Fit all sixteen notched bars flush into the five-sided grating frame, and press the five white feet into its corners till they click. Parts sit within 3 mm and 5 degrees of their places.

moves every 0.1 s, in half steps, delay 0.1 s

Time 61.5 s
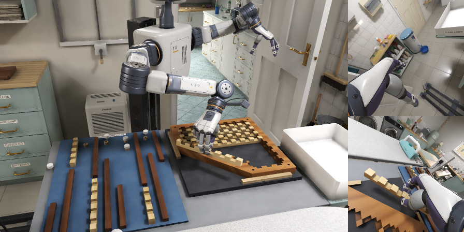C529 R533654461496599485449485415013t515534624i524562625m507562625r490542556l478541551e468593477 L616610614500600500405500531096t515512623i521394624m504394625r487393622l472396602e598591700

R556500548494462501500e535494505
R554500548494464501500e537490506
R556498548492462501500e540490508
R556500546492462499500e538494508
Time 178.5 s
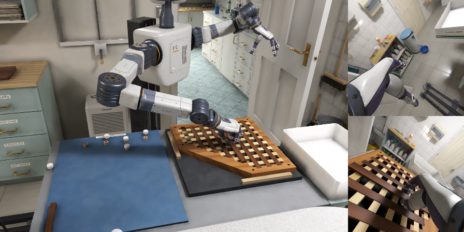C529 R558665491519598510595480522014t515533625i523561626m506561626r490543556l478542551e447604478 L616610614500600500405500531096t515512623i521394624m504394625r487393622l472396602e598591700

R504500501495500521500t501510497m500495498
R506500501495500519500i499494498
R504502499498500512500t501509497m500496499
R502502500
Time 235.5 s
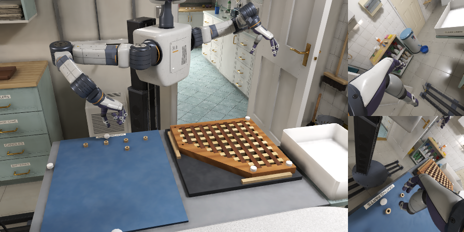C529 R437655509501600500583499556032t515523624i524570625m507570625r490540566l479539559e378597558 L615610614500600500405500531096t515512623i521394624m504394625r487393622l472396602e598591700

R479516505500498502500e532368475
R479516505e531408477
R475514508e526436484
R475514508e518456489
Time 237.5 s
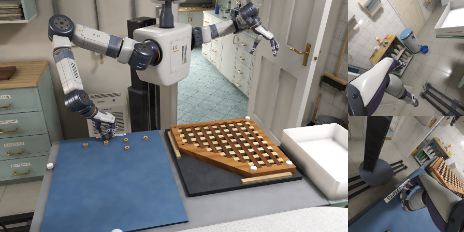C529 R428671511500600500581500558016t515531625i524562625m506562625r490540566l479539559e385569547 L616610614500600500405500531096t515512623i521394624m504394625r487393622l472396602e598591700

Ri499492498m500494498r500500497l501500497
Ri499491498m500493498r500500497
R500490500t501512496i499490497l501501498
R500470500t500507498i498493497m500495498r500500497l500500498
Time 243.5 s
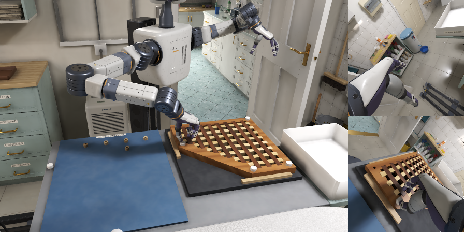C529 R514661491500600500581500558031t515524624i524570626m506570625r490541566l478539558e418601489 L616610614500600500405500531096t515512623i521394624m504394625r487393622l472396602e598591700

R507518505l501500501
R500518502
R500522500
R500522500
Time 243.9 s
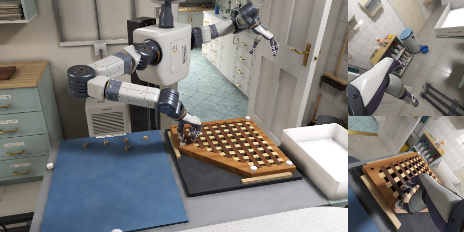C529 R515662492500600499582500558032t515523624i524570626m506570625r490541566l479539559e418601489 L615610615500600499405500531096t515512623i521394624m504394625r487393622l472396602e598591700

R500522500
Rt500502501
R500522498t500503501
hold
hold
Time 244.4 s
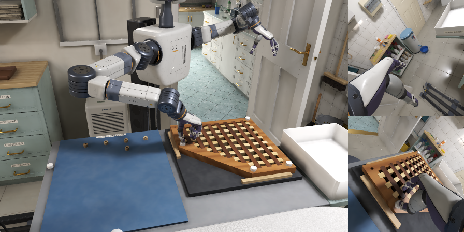C529 R515662492499600498582501558032t515523625i524570626m506570625r490541566l479539559e419602489 L615610615500600499405500531096t515512623i521394624m504394625r487393622l472396602e598591700

Rt500503500
R500522500i500501500m500501500
R498506500
R496486499
R472466492504498497500t501502500
R441452487502494498500t500499500
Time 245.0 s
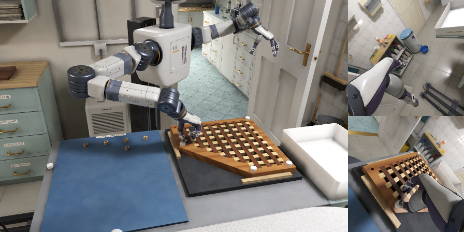C529 R515660491499600500581501558031t515525625i524571626m506571625r490541566l479539559e418601489 L616610614500600500405500531096t515512623i521394624m504394625r487393622l472396602e598591700

R410460482500492500500t500498500
R395480478500492500500
R389496475500490500500
R391500475502490500500
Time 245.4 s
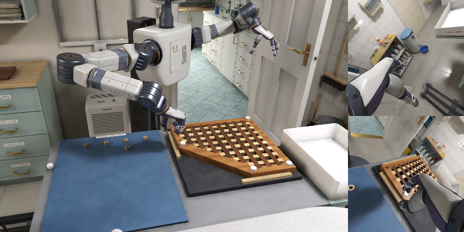C529 R493654487500600499578500563032t515524625i524571626m506571625r490541566l479539559e404589501 L616610614500600500405500531096t515512623i521394624m504394625r487393622l472396602e598591700

R389500475502490502500e454468556
R389500475500490502500e460476553
R389500475500490502500
R389502475500490502500
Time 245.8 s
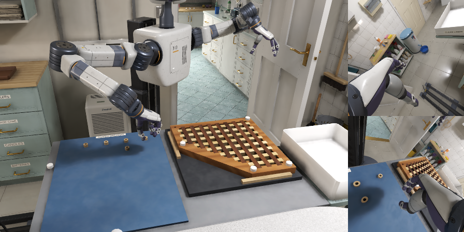C529 R471653482500600500573500568032t515523625i524571626m506571625r490541566l479539559e396584512 L616610614500600500405500531096t515512623i521394624m504394625r487393622l472396602e598591700

R386502474500490502500
R389502475500490502500
R389500475500490500500
R389500475500490500500
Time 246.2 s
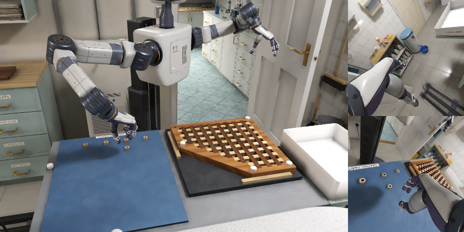C529 R448654476501600500568500573032t515523625i524571626m506571625r490541566l479539559e391581519 L616610614500600500405500531096t515512623i521394624m504394625r487393622l472396602e598591700

R386500474500490502500 L500500500
R389502475500490502500
R386502474500490502500
R388502473500490502500
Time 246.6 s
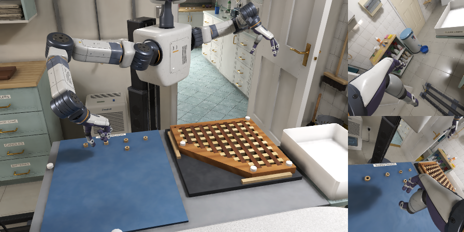C529 R428653472501600500564499577032t515523625i524571626m506571625r490541566l479539559e390580522 L616610614500600500405500531096t515512623i521394624m504394625r487393622l472396602e598591700

R391500475500490502500
R391502475500490502500
R388506473498490502500
R393512475498490502500
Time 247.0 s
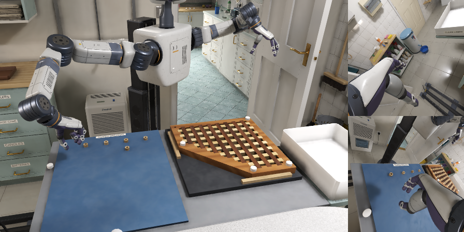C529 R402654466501600500558499582032t515523625i524571626m506571625r490541566l479539559e391583519 L616610614500600500405500531096t515512623i521394624m504394625r487393622l472396602e598591700

R403530477501490504500
R422548480501492504500
R451556486
R476550492
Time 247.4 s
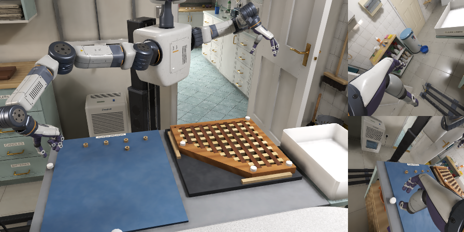C529 R386660462501600500554499584032t515523625i524571626m506571625r490541566l479539559e393587514 L616610614500600500405500531096t515512623i521394624m504394625r487393622l472396602e598591700

R493530497
hold
R500502500
hold
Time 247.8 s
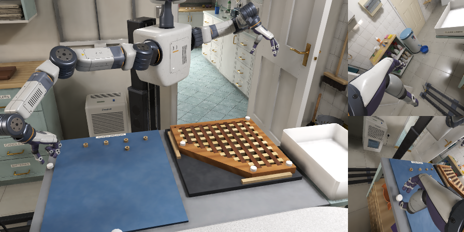C529 R385665462500600500554500584032t515523625i524571626m506571625r490541566l479539559e395591511 L616610614500600500405500531096t515512623i521394624m504394625r487393622l472396602e598591700

hold
hold
R502516500
R504530497
R502538498500498498500
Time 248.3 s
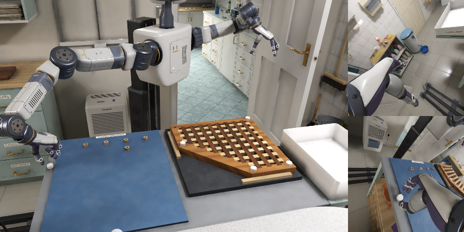C529 R385668462500600500554500584032t515523625i524571626m506571625r490541566l479539559e395591510 L616610614500600500405500531096t515512623i521394624m504394625r487393622l472396602e598591700

R500536498t500507500i500493500m500494500
R500522500500500500500t500512500i500487500m500488500
R500510500t500509500i500491500m500491500
R500502502t501506498i499497499m500498499
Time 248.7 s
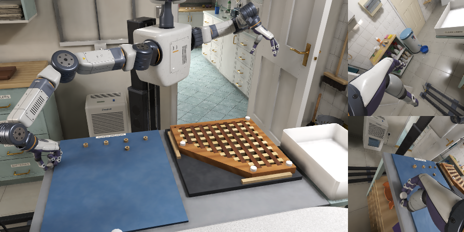C529 R385673462500600500553500585016t515531625i524562626m506562626r490541566l479539559e397594508 L616610614500600500405500531096t515512623i521394624m504394625r487393622l472396602e598591700

Rt502512496i498496498m500497498r500500497l500500498
Rt502518494i498492497m500494497
Rm500493497r500500497l500500497
Rt501515495i499490497r500500497
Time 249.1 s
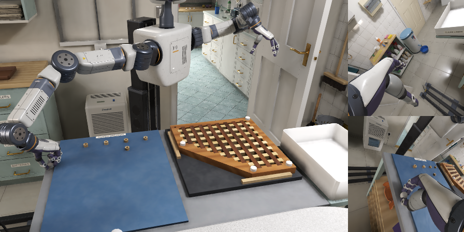C529 R385674462500600500553500585013t515534624i524563625m506562625r490540563l479539557e396594508 L616610614500600500405500531096t515512623i521394624m504394625r487393622l472396602e598591700

R500488500r500500497l501501498
R500470500r500500497l501501498
R505446503r500500497l501501498
R515422508502500500500e486460529
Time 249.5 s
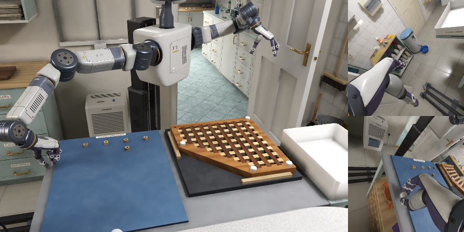C529 R385668462500600500553500585013t514534624i524562625m506562625r490541560l479540554e395592510 L616610614500600500405500531096t515512623i521394624m504394625r487393622l472396602e598591700

R537418518504500497500r500501497l500500498e482456537
R566434532e479454544
R588458543505500495500
R599480549507500495500r499501499l500501499
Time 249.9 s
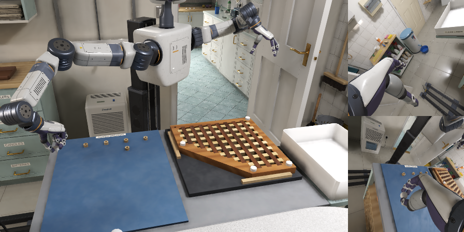C529 R397654468501600502553498585013t514534624i524562625m506562625r490541557l479541552e391583519 L616610614500600500405500531096t515512623i521394624m504394625r487393622l472396602e598591700

R603494550507500495500
R603500550507502495500
R603502550507502495500t502514495r500501499l500501499
R603502550507500493500
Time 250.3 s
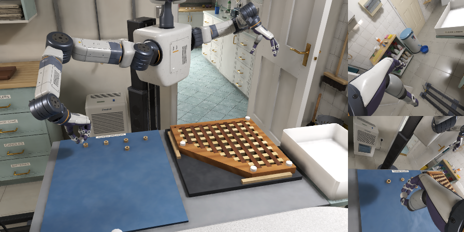C529 R415654477503600506553493584013t514534624i524562625m506562625r490542557l478542552e389580524 L616610614500600500405500531096t515512623i521394624m504394625r487393622l472396602e598591700

R603502550507500493500
R605502550507502495500
R603502550507502495500
R604500552507500493500
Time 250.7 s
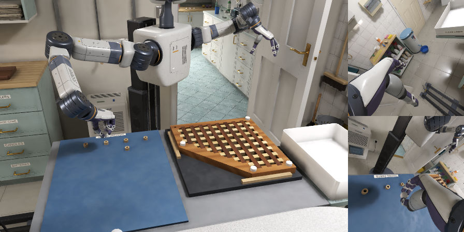C529 R439654489506599511553487584013t514534624i524562625m506562624r490543556l478542551e388580525 L616610614500600500405500531096t515512623i521394624m504394625r487393622l472396602e598591700

R603500550507500493500
R603502550507500495500
R603502548507500495500
R603502550507502495500
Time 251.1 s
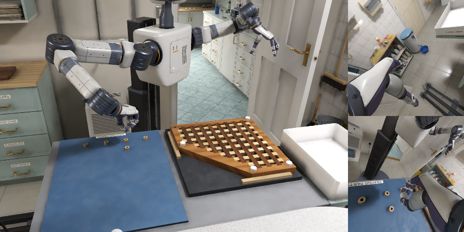C529 R460654500509598516552482584013t514534624i524562625m506562624r490543556l478542551e391582520 L616610614500600500405500531096t515512623i521394624m504394625r487393622l472396602e598591700

R603500550507502493500
R605500552507500493500
R605502550507500493500
R605502550507500495500
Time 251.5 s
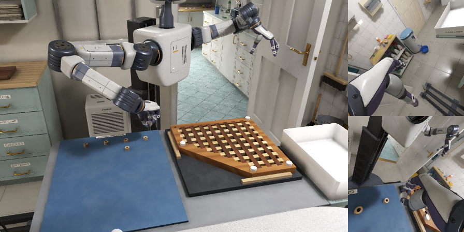C529 R478654509512597520551477583013t514534624i524562625m506562624r490543556l478542551e394586513 L616610614500600500405500531096t515512623i521394624m504394625r487393622l472396602e598591700

R599508547507502495500
R592516544507502495500
R572526535
R546534521503500495500
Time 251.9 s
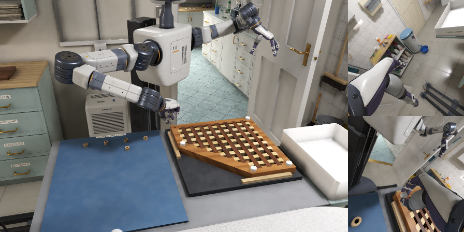C529 R499657519514596524551472581013t514534624i524562625m506562624r490543556l478542551e406594498 L616610614500600500405500531096t515512623i521394624m504394625r487393622l472396602e598591700

R522530509
R507518503
hold
hold
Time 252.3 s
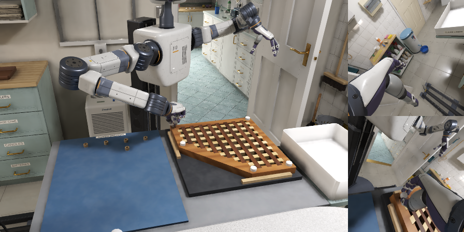C529 R502661521516595525551470581013t514534624i524562625m506562624r490543556l478542551e409596496 L616610614500600500405500531096t515512623i521394624m504394625r487393622l472396602e598591700

hold
Rt503514496
R500504498502500500500
R498510498
R498512500504500501500
